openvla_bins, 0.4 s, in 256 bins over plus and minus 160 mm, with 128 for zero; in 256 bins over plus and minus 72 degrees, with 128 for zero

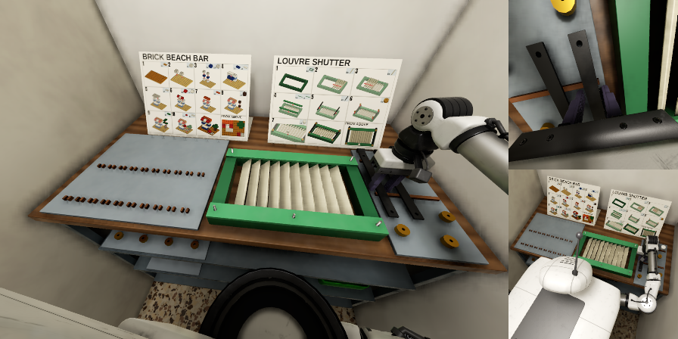R 365 49 500, 0 70 72, -99 -7 8, 32. Base. Camera 1240, 0 -70 -72

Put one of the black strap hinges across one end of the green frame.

128 128 128 128 128 128 0 128 128 128
